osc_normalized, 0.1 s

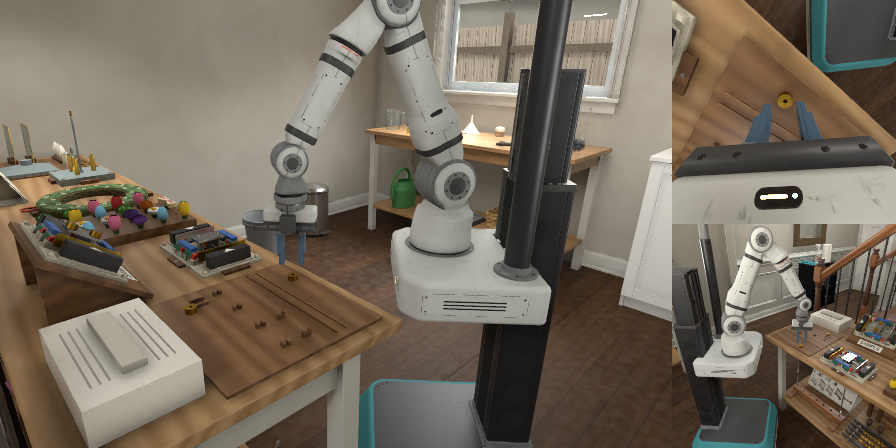R 406 119 50, 0 0 -100, -100 3 0, 32. Base. Camera 257 1040 459, 5 -94 -33, -100 -6 0

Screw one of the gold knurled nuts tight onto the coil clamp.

[-0.001, 0.000, -0.014, 0.000, 0.000, 0.000, 0.42, 0.000, 0.000, 0.000]
